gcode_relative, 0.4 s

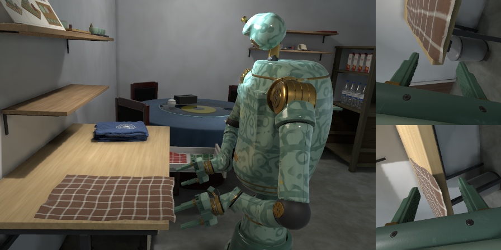R 357 -185 809, 93 1 -37, -37 1 -93, 65. L 359 150 807, 93 1 -37, -37 -1 -93, 64. Base. Camera 385 1055 1397, -4 -96 -26, -100 2 5

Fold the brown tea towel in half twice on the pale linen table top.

T1 G91 G1 X19.7 Y0.3 Z-2.2 A0.0 B0.0 C0.0 S62.1
T2 G91 G1 X15.4 Y-0.4 Z-3.0
